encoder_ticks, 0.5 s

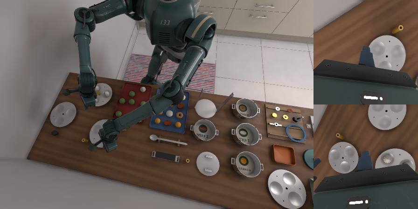R joints 102 5 -115 62 -98 66 76, 653 -48 127, 48 -12 -87, -26 -97 -1, 0. L joints 89 17 -108 42 -82 48 10, 728 169 65, 48 -15 -86, -28 -96 1, 0. Torso joints 343. Base. Camera 568 455 833, -24 -29 -93, -67 74 -6
3210,2108,743,2754,938,2794,2917,0,3061,2241,825,2530,1112,2589,2166,0,343,0,0,2048

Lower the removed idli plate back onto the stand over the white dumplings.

3097,2006,732,2560,921,2744,2871,2,3059,2238,825,2519,1113,2590,2172,0,343,0,0,2048
